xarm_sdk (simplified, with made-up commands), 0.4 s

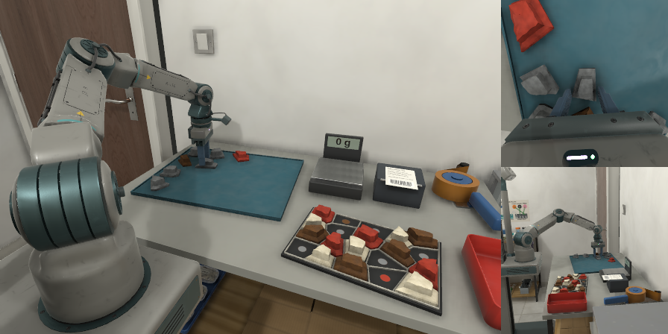R 650 135 36, -1 0 -100, -97 -25 1, 50. Base. Camera -179 -363 455, 84 33 -43, 36 -93 -1
arm.set_servo_cartesian([650.4, 135.2, 35.8, 179.7, 0.3, -75.5])
arm.set_gripper_position(389)
base.move(0.0, 0.0, 0.0)

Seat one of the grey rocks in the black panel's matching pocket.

arm.set_servo_cartesian([650.5, 135.5, 30.2, 179.9, 0.3, -75.5])
base.move(0.2, 0.0, 0.0)
